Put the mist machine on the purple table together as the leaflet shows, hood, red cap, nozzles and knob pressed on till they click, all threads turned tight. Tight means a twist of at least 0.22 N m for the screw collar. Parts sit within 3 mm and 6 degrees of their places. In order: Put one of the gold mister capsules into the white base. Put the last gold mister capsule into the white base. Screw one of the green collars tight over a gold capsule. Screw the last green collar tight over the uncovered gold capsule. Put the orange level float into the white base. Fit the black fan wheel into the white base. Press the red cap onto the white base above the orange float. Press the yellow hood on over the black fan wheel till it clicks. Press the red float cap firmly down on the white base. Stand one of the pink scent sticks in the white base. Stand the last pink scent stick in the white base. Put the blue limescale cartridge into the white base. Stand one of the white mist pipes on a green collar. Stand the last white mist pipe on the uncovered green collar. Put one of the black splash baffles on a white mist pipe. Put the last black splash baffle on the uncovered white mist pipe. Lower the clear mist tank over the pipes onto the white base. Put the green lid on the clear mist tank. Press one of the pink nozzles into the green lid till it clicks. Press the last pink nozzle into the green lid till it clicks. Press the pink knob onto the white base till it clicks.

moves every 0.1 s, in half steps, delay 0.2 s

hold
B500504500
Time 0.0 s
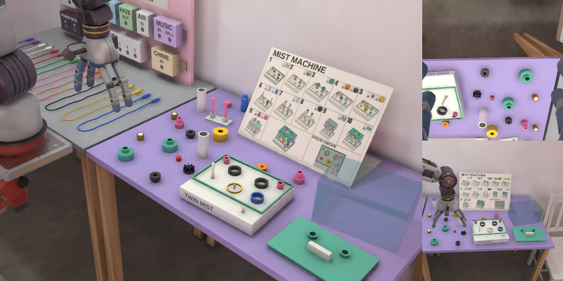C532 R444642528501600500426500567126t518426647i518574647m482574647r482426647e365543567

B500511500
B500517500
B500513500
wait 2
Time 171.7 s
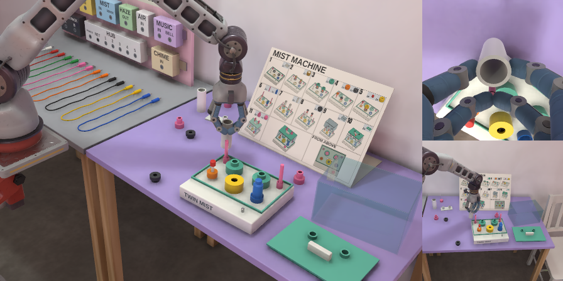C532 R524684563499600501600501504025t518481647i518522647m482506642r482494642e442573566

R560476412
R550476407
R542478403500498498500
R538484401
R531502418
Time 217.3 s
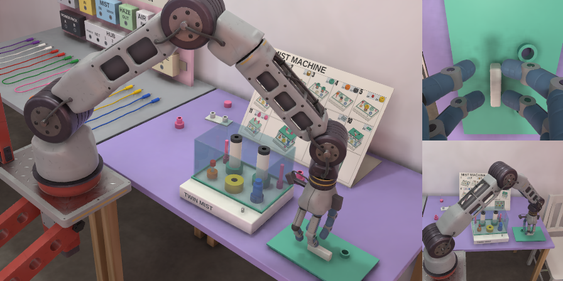C532 R570704476500600500567500575018t518478644i518512643m482513643r482487643e499583497

R521500485t500499501
Rm500506502
Rt500499500
Ri500501500
R500502500
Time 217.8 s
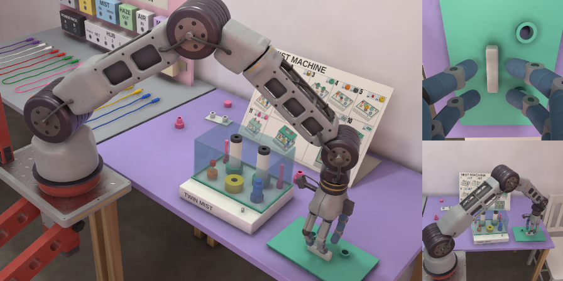C532 R576704473500600500567500574029t518477646i518522647m482522647r482477647e502587495

R500518500500502500500
R500534500t500501500i500498500m500498500r500502500
R500540500t500504500i500495500m500495500r500505500
R500534500i500495500m500495500r500506500
R500520500t500504500i500495500m500495500r500506500
Rt500504500i500495500m500494500r500506500
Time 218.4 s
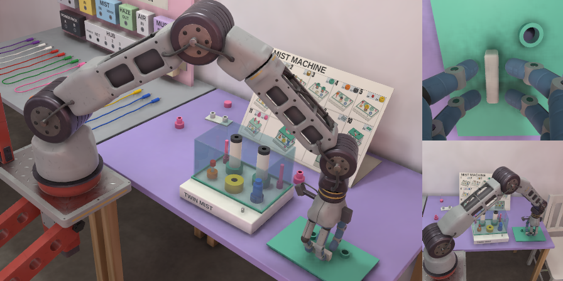C532 R576710473500600500568500573024t518480646i518520647m482520647r482480647e504590494

Rt500504500i500495500m500495500r500506500
Rt500504500i500494500m500494500r500506500
Rt500504501i500494500m500494500r500501500
Rt500504500i500499499m500499499
Rt500505498i500491496m500491496r500511496
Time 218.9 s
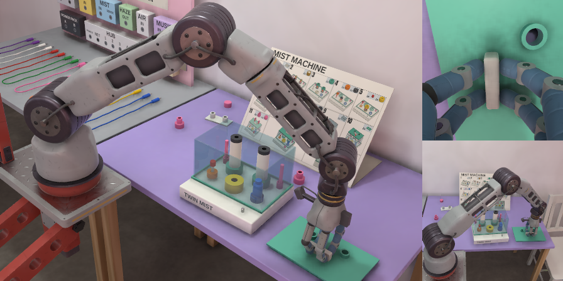C532 R576712473500600500568500573012t518485646i518514647m482513647r482486648e504591494

Rt500515492i500477488m500476488r500526487
Rt500524486i500464478m500464478r500538477
R500486500t500526485i500462475m500461474r500540474
R500460502m500462475
R500426502t500524486r500538475
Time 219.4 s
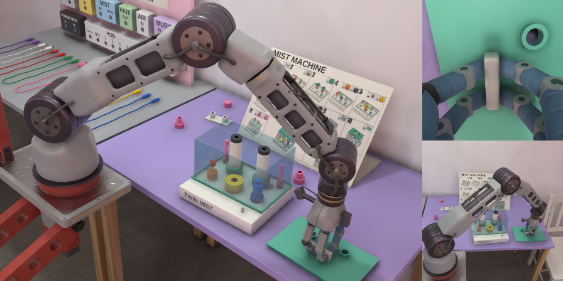C532 R576712473500600500568500573008t518488646i518512646m482512646r482488647e504591494

R498402504
R496388506
R497386512
R493386520
R490390529502500500500
